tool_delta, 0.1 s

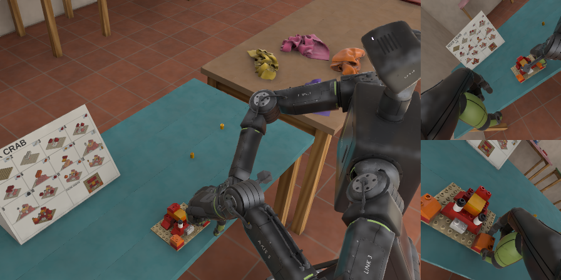R 19 1117 910, 0 100 2, -74 -1 67, 15, tips 15 25 124, 16 65 125, 6 45 63, -10 43 56, -22 41 51. L 24 830 644, 0 100 1, 73 0 -68, 25, tips 14 -19 124, 15 -75 125, 6 -43 74, -10 -40 66, -21 -39 60. Base. Camera 1164, 2 65 76, 100 -4 0

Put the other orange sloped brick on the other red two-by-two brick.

R500501499500500500485t503516496i502484495m500500500r500499501l501500500 L499499499500500500499t500500500i500500500m500499500r500500500l500500499 B500500500
